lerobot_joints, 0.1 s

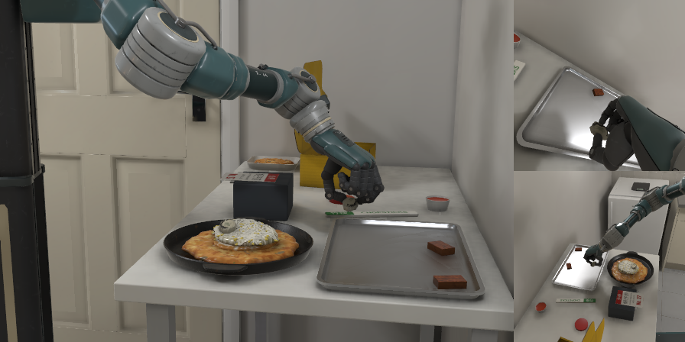R joints 38 45 -68 98 15 -74 88, 538 -207 71, 1 -1 -100, 88 -48 1, 8, tips 17 29 106, 18 62 108, 7 43 72, -9 40 65, -22 39 58. Torso joints 855. Base. Camera 288 -1330 369, 7 98 -20, 100 -7 0
{"j1.pos": 38.4, "j2.pos": 45.2, "j3.pos": -67.9, "j4.pos": 98.4, "j5.pos": 14.5, "j6.pos": -74.3, "j7.pos": 87.7, "grip.pos": 9, "thumb_x.pos": 16.9, "thumb_y.pos": 29.2, "thumb_z.pos": 106.2, "index_x.pos": 17.8, "index_y.pos": 61.9, "index_z.pos": 107.9, "middle_x.pos": 6.7, "middle_y.pos": 43.0, "middle_z.pos": 72.3, "ring_x.pos": -9.5, "ring_y.pos": 40.5, "ring_z.pos": 64.8, "little_x.pos": -21.7, "little_y.pos": 39.2, "little_z.pos": 58.3, "t1.pos": 854.8, "forward.pos": 0.0, "left.pos": 0.0, "turn_left.pos": 0.0}

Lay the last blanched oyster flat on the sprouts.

{"j1.pos": 33.7, "j2.pos": 53.1, "j3.pos": -69.5, "j4.pos": 108.5, "j5.pos": 12.3, "j6.pos": -71.6, "j7.pos": 88.6, "grip.pos": 7, "thumb_x.pos": 16.9, "thumb_y.pos": 29.3, "thumb_z.pos": 105.8, "index_x.pos": 17.9, "index_y.pos": 60.7, "index_z.pos": 107.5, "middle_x.pos": 6.7, "middle_y.pos": 43.1, "middle_z.pos": 72.5, "ring_x.pos": -9.5, "ring_y.pos": 40.5, "ring_z.pos": 65.1, "little_x.pos": -21.3, "little_y.pos": 39.2, "little_z.pos": 57.5, "t1.pos": 855.7, "forward.pos": 0.0, "left.pos": 0.0, "turn_left.pos": 0.0}
